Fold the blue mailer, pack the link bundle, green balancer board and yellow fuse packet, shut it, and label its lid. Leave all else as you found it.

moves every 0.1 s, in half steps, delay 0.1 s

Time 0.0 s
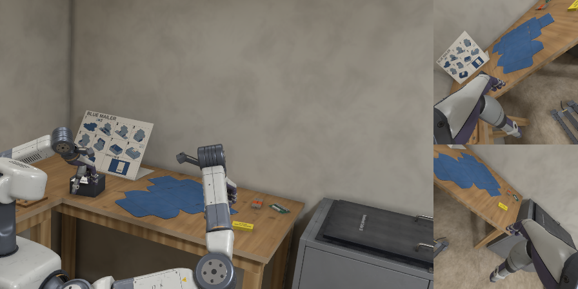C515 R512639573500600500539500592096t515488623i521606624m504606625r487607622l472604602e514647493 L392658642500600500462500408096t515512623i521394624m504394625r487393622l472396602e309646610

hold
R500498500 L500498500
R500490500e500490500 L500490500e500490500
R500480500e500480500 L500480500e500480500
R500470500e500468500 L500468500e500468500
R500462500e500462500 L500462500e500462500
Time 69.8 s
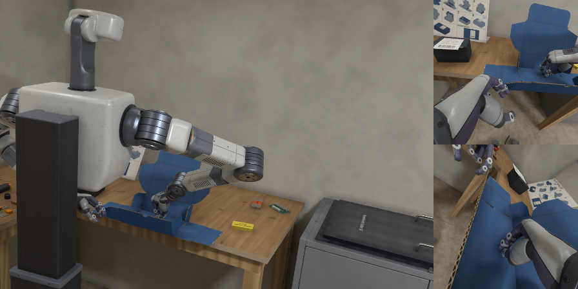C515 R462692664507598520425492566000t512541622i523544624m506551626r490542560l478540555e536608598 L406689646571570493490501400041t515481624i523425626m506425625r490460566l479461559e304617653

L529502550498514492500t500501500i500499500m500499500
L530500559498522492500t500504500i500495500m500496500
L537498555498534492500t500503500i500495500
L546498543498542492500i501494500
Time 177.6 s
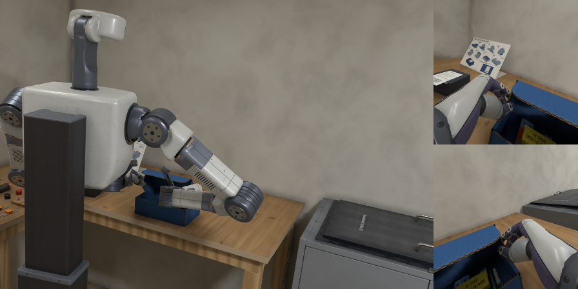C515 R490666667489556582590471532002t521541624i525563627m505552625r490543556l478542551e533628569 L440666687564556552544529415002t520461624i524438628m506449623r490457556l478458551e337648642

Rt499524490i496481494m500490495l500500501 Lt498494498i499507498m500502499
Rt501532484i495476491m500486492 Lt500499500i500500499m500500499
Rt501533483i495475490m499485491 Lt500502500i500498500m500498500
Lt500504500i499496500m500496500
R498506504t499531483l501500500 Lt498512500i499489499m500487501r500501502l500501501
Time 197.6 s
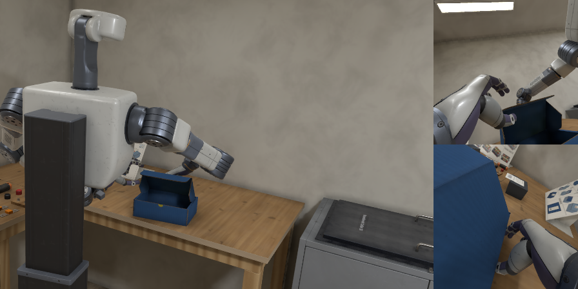C515 R467683704495598480405502531066t515506624i523587625m506587625r490540566l479539559e512620632 L438646664579528554490594467054t514488625i524419626m506419626r490460566l479460559e323631656

Ri501500500 L547460521468466533500l500501501e555520507
L550462522467464535500e580522511
L549462520467464535500e603520514
L548464523468464537500e619514514
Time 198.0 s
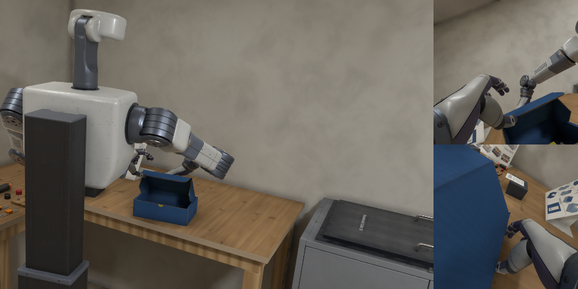C515 R467683704495598480405502531066t515506625i524587626m506587625r490540566l479539559e512620632 L446639668556556561481580444055t514489625i524419626m506419626r490460566l479461560e338635658

L549464525468464537500e633506510
Rt501499499 L547466526466464536500e639498504
L546470524465466535500e636488499
L542478524463468531500e623470504
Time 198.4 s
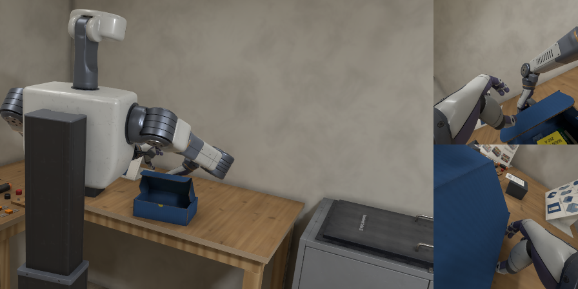C515 R467683704495598480405502531066t515506624i524587625m506587625r490540566l479539559e512620632 L455634673525580555480559422055t514489625i524419626m506419626r490460566l479461560e364635659

Ri500500499 L531502526458478527500e584458513
L520528526453490523500e543456521
L509546523455498515500e509470520
L502540515469500507500e498484513
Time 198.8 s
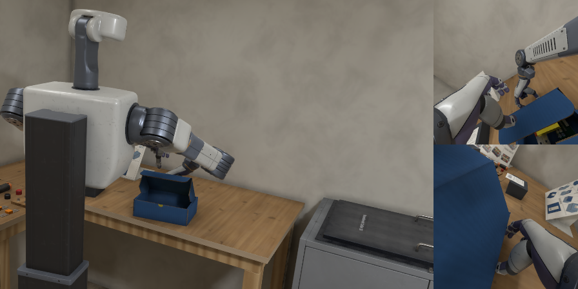C515 R467683704495598480405502531066t515506624i524587625m506587625r490540566l479539559e512620632 L459638677506595530480530407055t514489625i524419626m506418626r490460566l479461560e376627662

L500522504485500502500
Ri501500501
hold
hold
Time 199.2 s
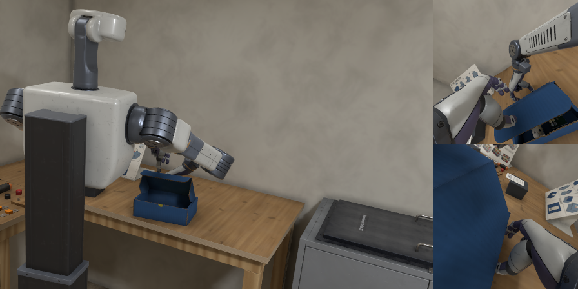C515 R467683704495598480405502531067t515506624i524588625m506587625r490540566l479539559e512620632 L459641677505597523480524405055t514489625i524419626m506418626r490460566l479461560e375627663

L501526502494500501500e493492509
R497500499 L500550504488500503500e488494507
L500542504e490498503
L500518500494500501500
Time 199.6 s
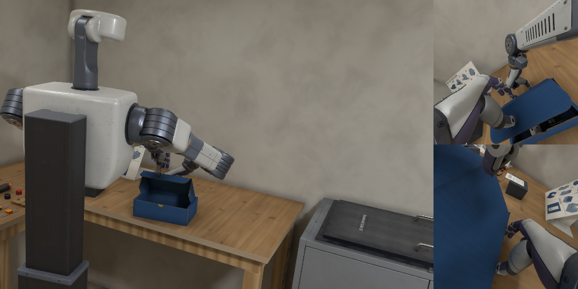C515 R467683704495598480405502531067t515506624i524587626m506587625r490540566l479539559e512620632 L459647678504598518480518404056t514489625i524419626m506418626r490460566l479461560e373626664

Rt501500501 Lt501499500
hold
Rt502501500i500501500
Rt502501500
hold
L500498500t501499500
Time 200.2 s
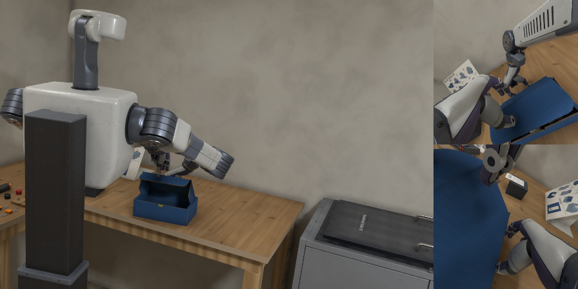C515 R467683704495598480405502531067t515506625i524587626m506587625r490540566l479539559e512620632 L459648678503599517480517404055t515489625i524419626m506418626r490460566l479461560e374626664

hold
Rt501501500
Ri500501500
hold
hold
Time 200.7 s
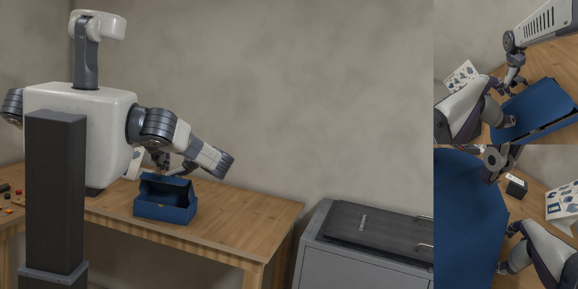C515 R467683704495598480405502531066t515506624i523587626m506587625r490540566l479539559e512620632 L459648678504599517480517404055t515488624i524419626m506418626r490460566l479461560e374626664

L500510496
L498520492500502500500
L498526492t499500500
Rt502502500 L498526497500502500500
L500528500t499500500
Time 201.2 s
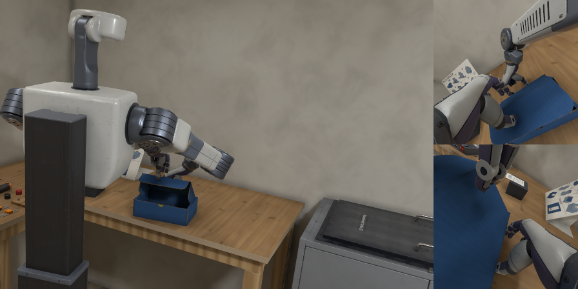C515 R467683704495598480405502531066t515506624i523587626m506587625r490540566l479539559e512620632 L459650676504599516479517404055t516488624i524419626m506418626r490460566l479461560e373627663

L500528500498500501500
L498518501t500498500
hold
Rt502501500 L499502503t500496500
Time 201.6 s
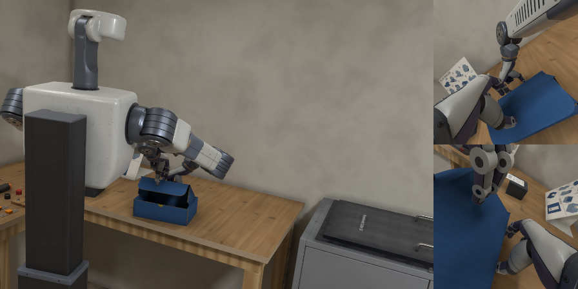C515 R467683704495598480405502531066t515507624i523587626m506587625r490540566l479539559e512620632 L459655676503599515479516404057t515491624i524419626m506418626r490460566l479461560e372629662

hold
Rt502500500
Ri501500499 Lt499495499i500499499
L501504506
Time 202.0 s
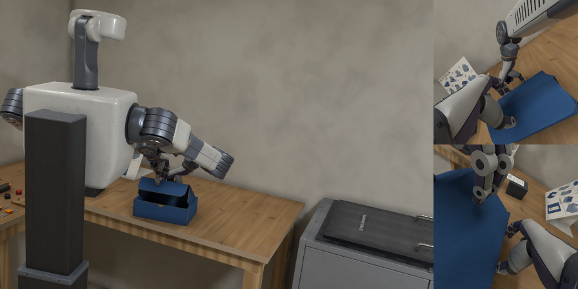C515 R467683704495598480405502531066t515506624i523587625m506587625r490540566l479539559e512620632 L459655676503599515479516404057t515490624i524419626m506418626r490460566l479461560e372629662

L504508514t499494500
L504512519500502500500t500494500
L504514519t500493500
L503514517t501491500
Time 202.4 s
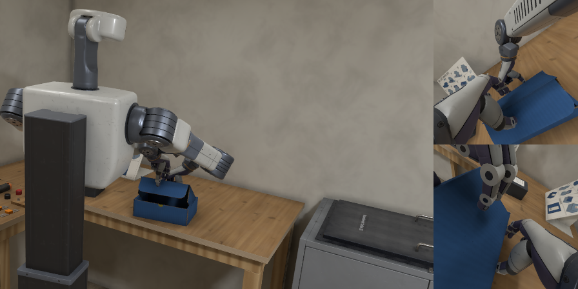C515 R467683704496598480405502531066t515506624i524587625m506587625r490540566l479539559e512620632 L460657678503599515478515404059t514492624i524418625m506418626r490460566l479461560e371629662

Ri501501501 L503516517
L501512513t501490500
Lt501489500
Lt501488500
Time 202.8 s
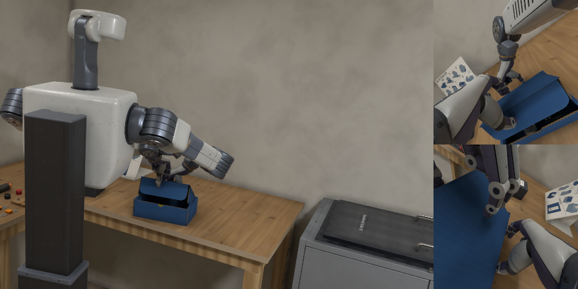C515 R467683704495598480405502531066t515506624i524587625m506587625r490540566l479539559e512620632 L460658680503599515478515404059t514492624i524418625m506418626r490460566l479461560e371630662

Lt501488500
Lt501488500
Lt501488500
Lt501488500
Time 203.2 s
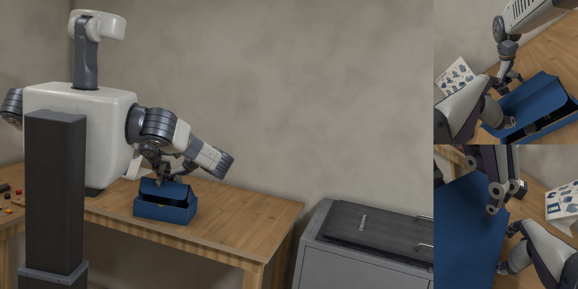C515 R467683704495598480405502531066t515506624i524587626m506587625r490540566l479539559e512620632 L460659680503599515478515404057t515490624i524418625m506418626r490460566l479461560e371630662

hold
Lt502488499
hold
Rt503500500
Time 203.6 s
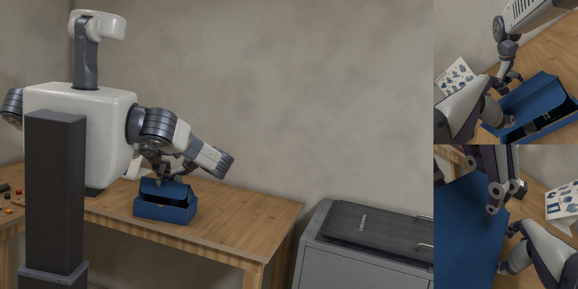C515 R467683704495598480405502531066t514506624i524587626m506587625r490540566l479539559e512620632 L460659680503599515478515404054t515487624i524418625m506418626r490460566l479461560e371630662

hold
hold
Lt501491499
L499508503503498498500
L498520497514498496500t501492500e495506499
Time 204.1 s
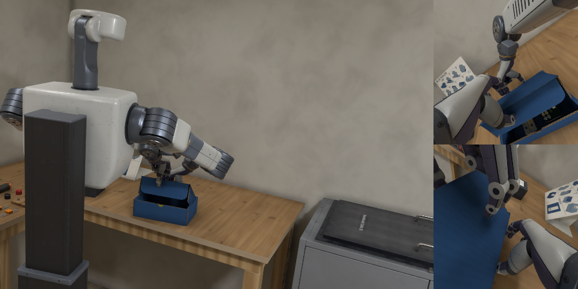C515 R467683704495598480405502532066t515506624i524587626m506587625r490540566l479539559e512620632 L460659680503599515478515404054t515487624i524418625m506418626r490460566l479461560e371630661

Rt504500501 L497532488523500496500
R499500498 L497538483529500494500t502493500
L494540482528500493500
L495540484528500493500t502493500
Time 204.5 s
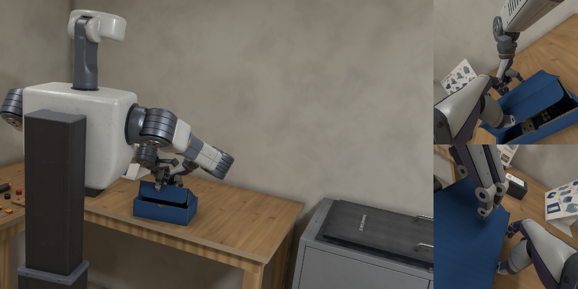C515 R467683704495598480405502531066t515506625i524587626m506587625r490540566l479539559e512620632 L459664677506596529479530407054t515487624i524418625m506418626r490460566l479461560e369633660

Rt504500500 L496536486525500495500
L498522492
Lt500497500
Ri501501499 Lt500498500
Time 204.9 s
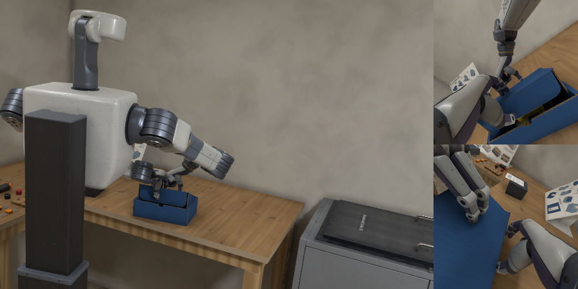C515 R467683704495598480405502531066t515506625i524587626m506587625r490540566l479539559e512620632 L459669675509591541480542411051t516484625i524418625m506418626r490460566l479461560e369636657

Rt503500499 Lt500499500
Lt500499500
L501504502496500500500t500500499
L502510503488500503500
L502512503480500505500t500499500
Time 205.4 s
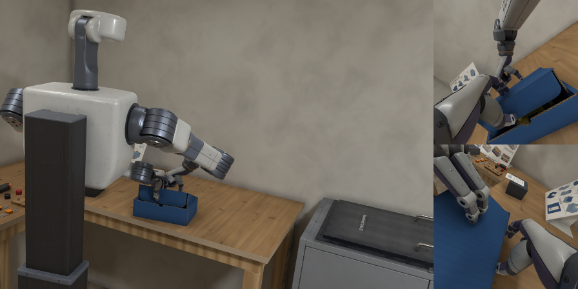C515 R467683704495598480405502531066t515506624i524587625m506587625r490540566l479539559e512620632 L459669675509592539480540411054t516486624i524418625m506418626r490460566l479461560e369636657

Ri500500501 L500510500477500504500t500499500e502494503
Rt503501501 L499508498475500505500
L499508498474500506500t500496500
Ri501501500 L500506496469500507500i499501501m500503500
